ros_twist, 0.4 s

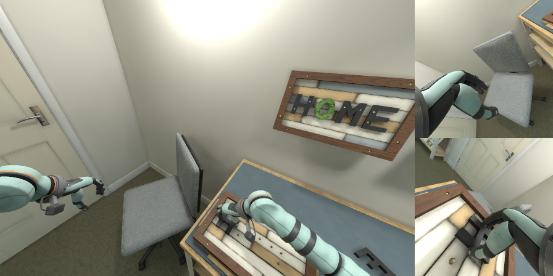R 431 -80 40, 1 0 -100, 59 81 1, 52, tips 13 8 105, 18 72 105, 3 73 105. L 412 370 208, 0 0 -100, -98 18 0, 41, tips 13 -12 105, 18 -66 105, 3 -66 106. Base. Head 0 27. Camera 134 1 622, 84 0 -54, 0 -100 0

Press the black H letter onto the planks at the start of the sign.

right_twist: {linear: {x: 0.000, y: -0.001, z: -0.018}, angular: {x: 0.00, y: 0.00, z: 0.00}}
right_gripper: {position: 0.037}
right_thumb: {thumb_x: 0.005, thumb_y: 0.035, thumb_z: -0.024}
right_index: {index_x: -0.001, index_y: -0.025, index_z: -0.010}
right_middle: {middle_x: 0.002, middle_y: -0.015, middle_z: -0.004}
left_twist: {linear: {x: -0.001, y: 0.000, z: 0.000}, angular: {x: 0.00, y: 0.00, z: 0.00}}
left_gripper: {position: 0.042}
left_thumb: {thumb_x: 0.000, thumb_y: 0.000, thumb_z: 0.000}
left_index: {index_x: 0.000, index_y: 0.000, index_z: 0.000}
left_middle: {middle_x: 0.000, middle_y: 0.000, middle_z: 0.000}
cmd_vel: {linear: {x: 0.000, y: 0.000}, angular: {z: 0.000}}
head: {pan: 0.00, tilt: 0.00}
